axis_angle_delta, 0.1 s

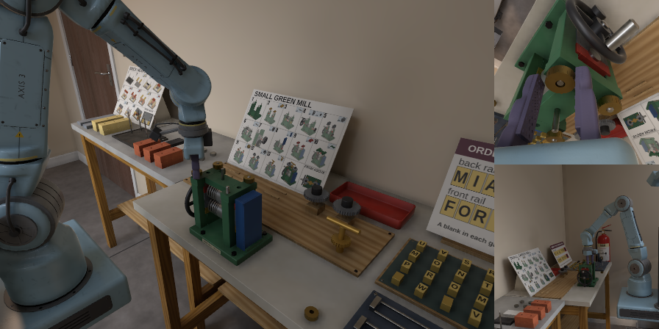R 409 -77 1032, 0 1 -100, 59 80 0, 32. Base. Camera 0 -670 1369, 64 64 -42, 71 -71 -1

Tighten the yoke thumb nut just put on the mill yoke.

position: -0.5 0.2 0.1; rotation: 0.00 -0.02 1.00 25.5
base: 0.0 0.0 0.0
